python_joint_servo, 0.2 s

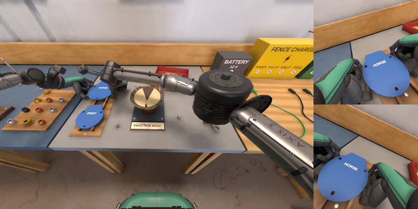R joints 98 -11 -94 56 54 -61 84, 609 221 0, 0 27 -96, 100 -2 0, 20, tips 16 23 106, 17 72 107, 6 43 74, -10 40 67, -21 39 60. L joints 115 72 -117 88 113 -34 10, 609 346 0, 0 -41 -91, -100 1 -1, 21, tips 16 -22 106, 17 -72 108, 6 -44 74, -10 -40 66, -21 -39 59. Torso joints 170. Base. Head 0 34. Camera 183 0 372, 68 0 -73, 0 -100 0
right.servo_j([1.708, -0.200, -1.642, 0.975, 0.950, -1.059, 1.469])
right.gripper.move(0.020)
right.move_thumb(0.016, 0.023, 0.106)
right.move_index(0.017, 0.072, 0.107)
right.move_middle(0.006, 0.043, 0.074)
right.move_ring(-0.010, 0.040, 0.067)
right.move_little(-0.021, 0.039, 0.060)
left.servo_j([2.011, 1.255, -2.042, 1.531, 1.972, -0.588, 0.179])
left.gripper.move(0.021)
left.move_thumb(0.016, -0.022, 0.106)
left.move_index(0.017, -0.072, 0.108)
left.move_middle(0.006, -0.044, 0.074)
left.move_ring(-0.010, -0.040, 0.066)
left.move_little(-0.021, -0.039, 0.059)
torso.move(0.170)
base.move(0.000, 0.000, 0.000)
head.move(-0.001, 0.600)

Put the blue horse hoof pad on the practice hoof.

right.servo_j([1.713, -0.199, -1.639, 0.981, 0.950, -1.066, 1.472])
right.gripper.move(0.021)
right.move_thumb(0.018, 0.022, 0.106)
right.move_index(0.017, 0.072, 0.108)
right.move_little(-0.022, 0.039, 0.060)
left.servo_j([2.020, 1.257, -2.039, 1.534, 1.967, -0.600, 0.186])
left.gripper.move(0.020)
left.move_thumb(0.017, -0.023, 0.106)
left.move_middle(0.006, -0.044, 0.075)
left.move_ring(-0.010, -0.040, 0.065)
